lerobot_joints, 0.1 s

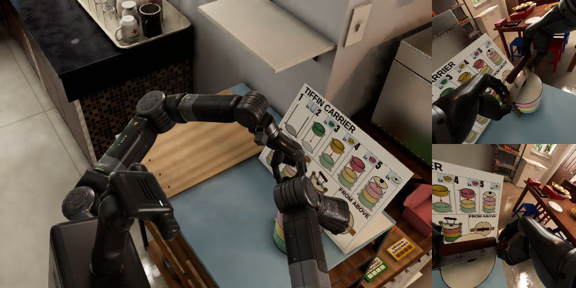R joints 132 26 -88 92 -105 90 -83, 613 -64 197, 13 26 -96, 89 -45 0, 17, tips 15 30 124, 24 60 125, 6 64 126, -10 40 58, -21 41 53. L joints 123 37 -78 87 99 -73 33, 592 80 196, -13 -25 -96, -89 45 1, 19, tips 16 -31 124, 24 -64 126, 6 -64 125, -10 -41 57, -21 -40 52. Torso joints 116. Base. Camera 111 -484 1088, 30 62 -73, 90 -43 1
{"right_j1.pos": 131.5, "right_j2.pos": 26.0, "right_j3.pos": -87.5, "right_j4.pos": 91.6, "right_j5.pos": -104.7, "right_j6.pos": 89.6, "right_j7.pos": -82.9, "right_grip.pos": 18, "right_thumb_x.pos": 14.5, "right_thumb_y.pos": 29.9, "right_thumb_z.pos": 124.0, "right_index_x.pos": 24.0, "right_index_y.pos": 60.3, "right_index_z.pos": 125.3, "right_middle_x.pos": 5.9, "right_middle_y.pos": 64.2, "right_middle_z.pos": 125.6, "right_ring_x.pos": -9.6, "right_ring_y.pos": 40.2, "right_ring_z.pos": 58.4, "right_little_x.pos": -21.5, "right_little_y.pos": 40.5, "right_little_z.pos": 53.1, "left_j1.pos": 123.2, "left_j2.pos": 36.5, "left_j3.pos": -78.2, "left_j4.pos": 86.6, "left_j5.pos": 99.0, "left_j6.pos": -72.9, "left_j7.pos": 32.8, "left_grip.pos": 19, "left_thumb_x.pos": 16.1, "left_thumb_y.pos": -30.5, "left_thumb_z.pos": 124.4, "left_index_x.pos": 24.2, "left_index_y.pos": -63.6, "left_index_z.pos": 125.8, "left_middle_x.pos": 6.5, "left_middle_y.pos": -64.5, "left_middle_z.pos": 124.9, "left_ring_x.pos": -9.6, "left_ring_y.pos": -40.8, "left_ring_z.pos": 57.2, "left_little_x.pos": -21.3, "left_little_y.pos": -39.8, "left_little_z.pos": 52.0, "t1.pos": 116.4, "forward.pos": 0.0, "left.pos": 0.0, "turn_left.pos": 0.0}

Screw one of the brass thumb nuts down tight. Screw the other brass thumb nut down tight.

{"right_j1.pos": 135.3, "right_j2.pos": 17.3, "right_j3.pos": -93.0, "right_j4.pos": 85.4, "right_j5.pos": -103.2, "right_j6.pos": 101.7, "right_j7.pos": -61.4, "right_grip.pos": 3, "right_thumb_x.pos": 16.3, "right_thumb_y.pos": 43.7, "right_thumb_z.pos": 120.3, "right_index_x.pos": 22.7, "right_index_y.pos": 53.7, "right_index_z.pos": 123.1, "right_middle_x.pos": 5.5, "right_middle_y.pos": 56.1, "right_middle_z.pos": 122.7, "right_ring_x.pos": -9.6, "right_ring_y.pos": 41.1, "right_ring_z.pos": 57.2, "right_little_x.pos": -21.4, "right_little_y.pos": 41.4, "right_little_z.pos": 51.4, "left_j1.pos": 118.9, "left_j2.pos": 31.3, "left_j3.pos": -72.4, "left_j4.pos": 72.2, "left_j5.pos": 111.8, "left_j6.pos": -80.2, "left_j7.pos": 1.2, "left_grip.pos": 4, "left_thumb_x.pos": 16.7, "left_thumb_y.pos": -46.2, "left_thumb_z.pos": 119.5, "left_index_x.pos": 22.2, "left_index_y.pos": -53.5, "left_index_z.pos": 122.8, "left_middle_x.pos": 6.2, "left_middle_y.pos": -57.6, "left_middle_z.pos": 122.2, "left_ring_x.pos": -10.1, "left_ring_y.pos": -41.3, "left_ring_z.pos": 56.5, "left_little_x.pos": -21.1, "left_little_y.pos": -40.3, "left_little_z.pos": 51.6, "t1.pos": 115.6, "forward.pos": 0.1, "left.pos": -0.1, "turn_left.pos": 0.0}
